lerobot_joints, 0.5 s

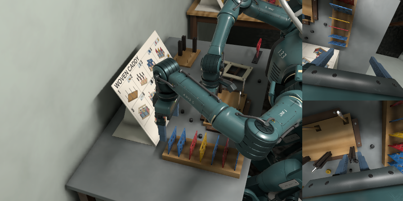R joints 118 -14 -112 86 -58 66 -93, 347 140 86, 1 0 -100, 0 100 0, 30. L joints 130 70 -113 98 105 -103 27, 418 399 215, 0 0 -100, 0 100 0, 110. Torso joints 278. Base. Camera 141 1118 954, 32 -70 -63, -93 -36 -8
{"right_j1.pos": 118.1, "right_j2.pos": -13.8, "right_j3.pos": -112.5, "right_j4.pos": 86.1, "right_j5.pos": -58.3, "right_j6.pos": 65.8, "right_j7.pos": -92.5, "right_grip.pos": 27, "left_j1.pos": 130.2, "left_j2.pos": 69.8, "left_j3.pos": -112.6, "left_j4.pos": 97.7, "left_j5.pos": 105.3, "left_j6.pos": -103.5, "left_j7.pos": 27.0, "left_grip.pos": 100, "t1.pos": 278.5, "forward.pos": 0.0, "left.pos": 0.0, "turn_left.pos": 0.0}

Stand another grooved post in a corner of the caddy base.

{"right_j1.pos": 125.1, "right_j2.pos": -6.1, "right_j3.pos": -108.3, "right_j4.pos": 86.9, "right_j5.pos": -52.8, "right_j6.pos": 73.3, "right_j7.pos": -92.0, "right_grip.pos": 27, "left_j1.pos": 130.1, "left_j2.pos": 69.8, "left_j3.pos": -112.6, "left_j4.pos": 97.7, "left_j5.pos": 105.3, "left_j6.pos": -103.4, "left_j7.pos": 27.1, "left_grip.pos": 100, "t1.pos": 278.8, "forward.pos": -0.1, "left.pos": -0.1, "turn_left.pos": 0.0}
